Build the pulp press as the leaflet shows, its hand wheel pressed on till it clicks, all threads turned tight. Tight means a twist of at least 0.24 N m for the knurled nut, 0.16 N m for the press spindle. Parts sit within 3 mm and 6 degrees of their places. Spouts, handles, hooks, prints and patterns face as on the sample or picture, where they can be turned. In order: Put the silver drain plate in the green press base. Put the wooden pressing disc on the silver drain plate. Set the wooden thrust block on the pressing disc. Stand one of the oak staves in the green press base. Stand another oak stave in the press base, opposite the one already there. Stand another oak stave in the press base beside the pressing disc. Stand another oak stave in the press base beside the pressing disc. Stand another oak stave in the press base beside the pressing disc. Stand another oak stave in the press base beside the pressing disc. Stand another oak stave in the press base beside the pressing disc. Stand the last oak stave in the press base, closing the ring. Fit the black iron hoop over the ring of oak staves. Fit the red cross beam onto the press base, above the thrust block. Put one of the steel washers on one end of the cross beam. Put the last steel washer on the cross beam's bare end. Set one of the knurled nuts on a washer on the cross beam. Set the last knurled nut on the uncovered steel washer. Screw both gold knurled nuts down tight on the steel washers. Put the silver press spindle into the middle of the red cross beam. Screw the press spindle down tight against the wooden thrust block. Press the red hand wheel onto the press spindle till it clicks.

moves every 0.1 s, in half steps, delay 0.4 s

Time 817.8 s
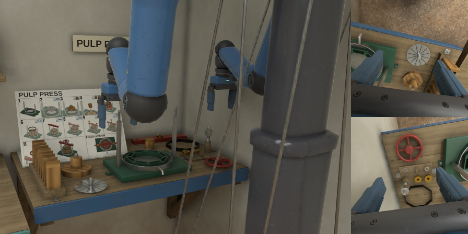C513 R548576610500600500415500448094e570535535 L458576530500600500415500448094e483542458

hold
R496502490
R487504475
R476508455
R466512436
R467512434
R473510450
R486506472
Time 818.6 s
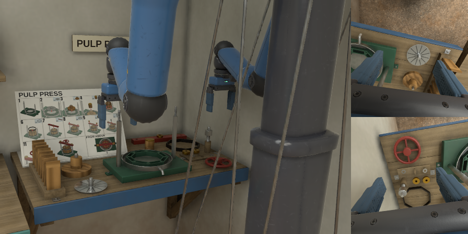C513 R546576606500600500415500448094e570536532 L458576530500600500415500448094e483542458

R496502490
hold
hold
hold
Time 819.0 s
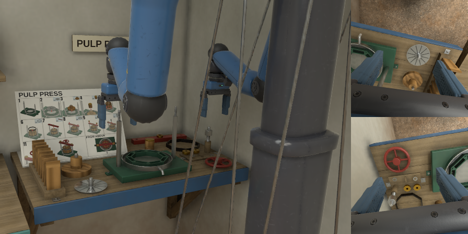C513 R540579594500600501415500448094e570539523 L458576529500600500415500448094e483542458

R500494500 L501492498
R500480500e500482500 L501478498e500482500
R500464500e500464500 L500466500e500464500
R500460500e501456498 L500462500e501456498
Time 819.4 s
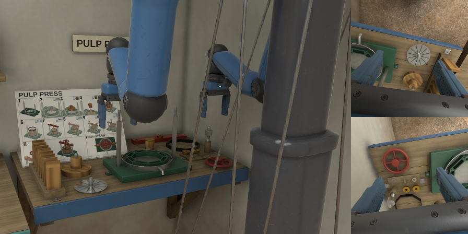C513 R540579593500600500415500448094e570540522 L458576530500600500415500448094e483542458

R501470498e501466498 L500470500e501466498
R501484498e501482498 L500484500e500482500
hold
hold
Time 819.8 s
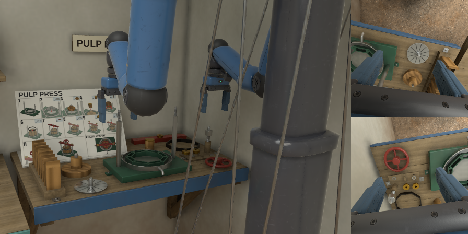C513 R540573593500600500415500448094e570536522 L458570530500600500415500448094e483538458

L500498500
hold
hold
B502499500
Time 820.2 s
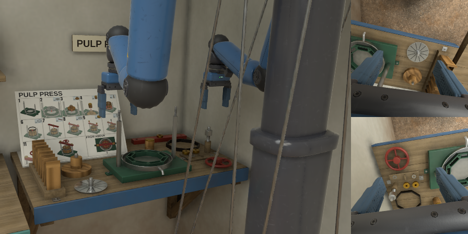C513 R540571593500600500415500448094e570531522 L458567529500600500415500448094e483533458

B506498500
B512497500
B517496500
B522494500
B526492500
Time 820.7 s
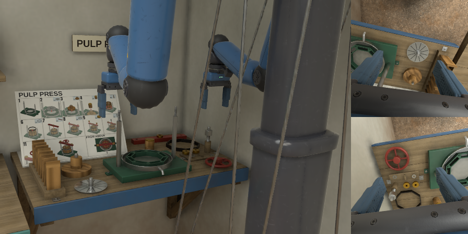C513 R540570593500600500415500448094e570531522 L458567530500600500415500448094e483533458

B529492500
B531491500
B534490500
B535490500
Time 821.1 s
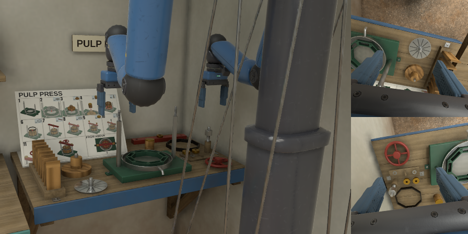C513 R538570600500600500415500448094e568531529 L456567536500600500415500448094e481533465

B536490500
B536490500
B535490500
B532491499
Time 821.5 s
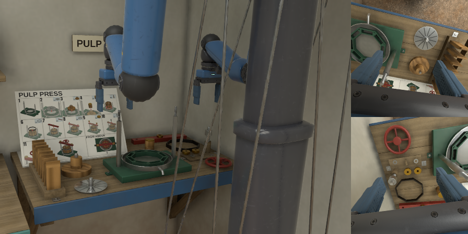C513 R534570614500600500415500448094e564531543 L452567550500600500415500448094e477533479

B530492499
B527493500
B524493501
B519494500
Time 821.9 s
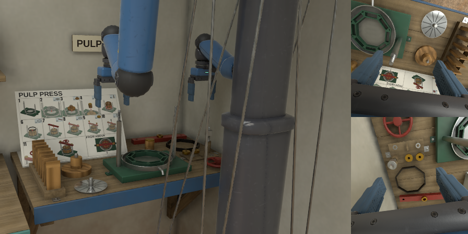C513 R529571630500600500415500448094e560531558 L447567566500600500415500448094e472533494

B514496500
B509498500
hold
hold
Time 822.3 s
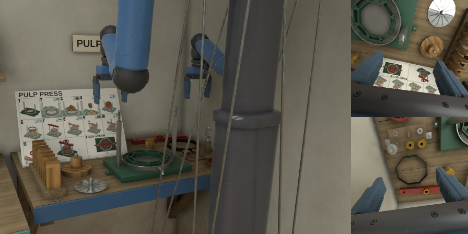C513 R526571642500600500415500448094e556531571 L444567579500600500415500448094e469533506

hold
hold
hold
hold
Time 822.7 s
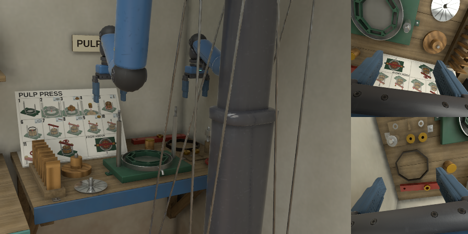C513 R525571647500600500415500448094e555531575 L442567583500600500415500448094e467533511

hold
hold
hold
hold
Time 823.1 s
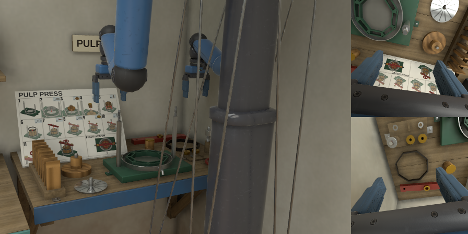C513 R525570646500600500415500448094e555531575 L443567582500600500415500448094e468533511

L489512489500498500460
L477528477500498500460
L462548460500496500460
L453564448500496500500
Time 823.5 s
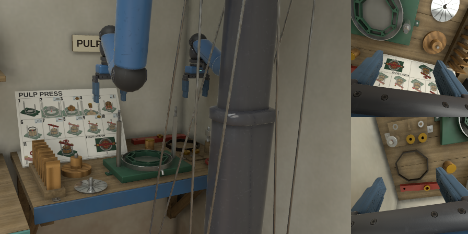C513 R525571646500600500415500448094e555531575 L442567583500600500415500448094e468533511

L459578437500498500460
L472584432501500503460
L491588429501504503471
L503590430500508500500
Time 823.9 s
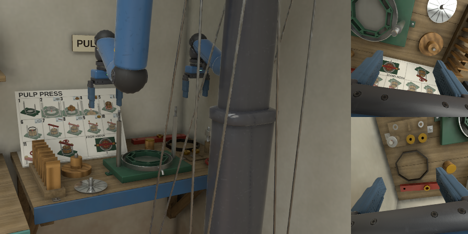C513 R525571646500600500415500448094e555531575 L438573578500600500416500446090e468534506

L508590430500508500500
L510588430499508502500
L509586432499508502500
L508582438500508500500
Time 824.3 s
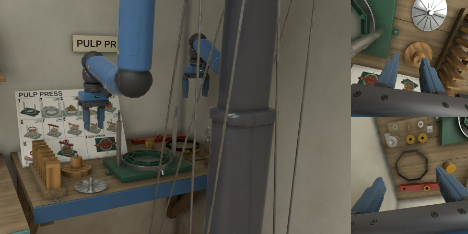C513 R525570646500600500415500448094e555531575 L431592564500600500416500446032e473535495

L508564451500506500500
L505540467500504500500
L503518484
hold
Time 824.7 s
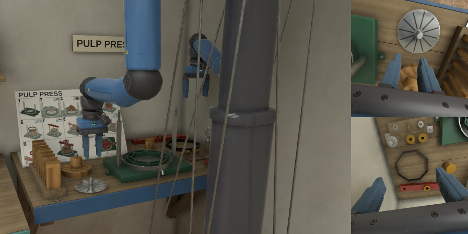C513 R525571646500600500415500448094e555531575 L433611548500600500412500452032e480534486

L500500500
hold
hold
L496506498499502502500
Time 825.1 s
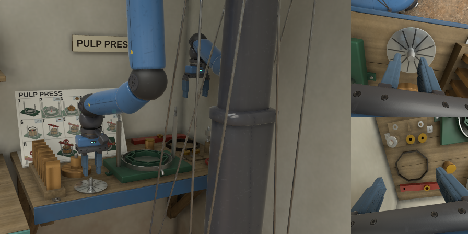C513 R525570646500600500415500448094e555531575 L434622541501600500411501455032e483533484

L494514498
L496524498
L497532501
L500532500
L500528500
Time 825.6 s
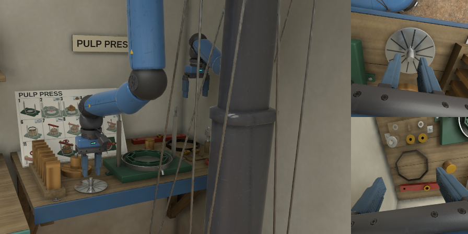C513 R525571646500600500415500448094e555531575 L434623540500600500410500455032e483533484

L500516500
hold
hold
L501500498500500500468
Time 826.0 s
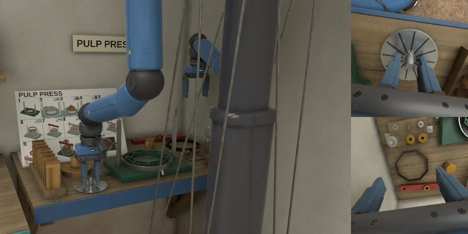C513 R525571646500600500415500448094e555531575 L434629540500600500411500455032e481534487

hold
hold
hold
hold
hold
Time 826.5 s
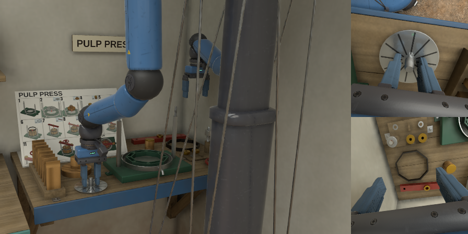C513 R525571646500600500415500448094e555531575 L434631540500600500410500455032e480534487

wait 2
L502480501
L508462506
L535452519500508500500
L566450534500516500500
L590450549500520500500
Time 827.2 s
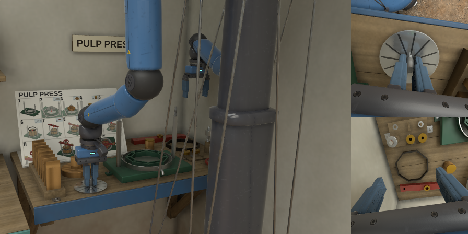C513 R525571646500600500415500448094e555531575 L434631540500600500410500455015e480534487

L602452556501524498500
L606462564501526498500
L602474571501524498500
L589484587501524498500
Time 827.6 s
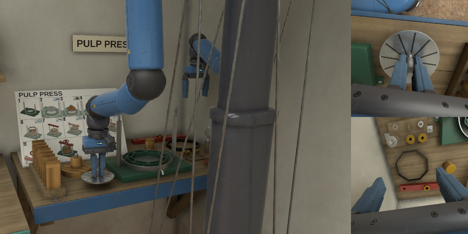C513 R525571646500600500415500448094e555531575 L441622544499600499408499461015e482533482

L571492604501524498500
L553500616501524498500
L538506616501522498500
L525508591500518500500
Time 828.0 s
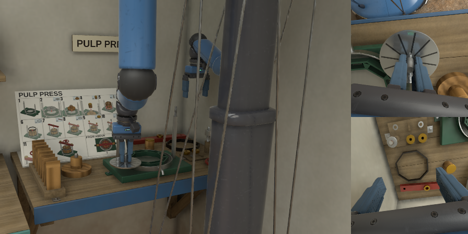C513 R525570646500600500415500448094e555531575 L463614558499600500402499478015e475534482

L515510558502512501500
L505506528
L501500507
hold
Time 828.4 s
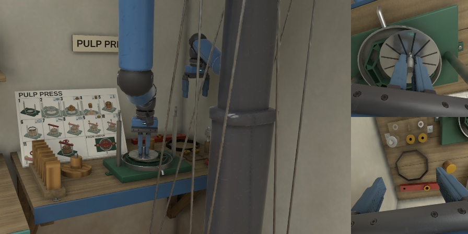C513 R525571646500600500415500448094e555531575 L476614581500600500400500495015e473534504

hold
L500508500498502499500
L500518500
L500522500
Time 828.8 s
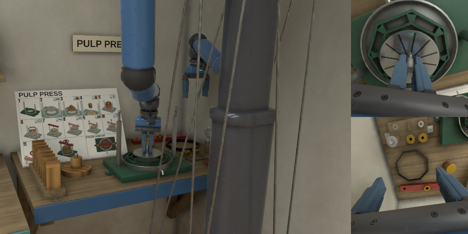C513 R525571646500600500415500448094e555531575 L478616589499600500400499501015e474533513

L500520500
L500518500
L501516498
L501510498
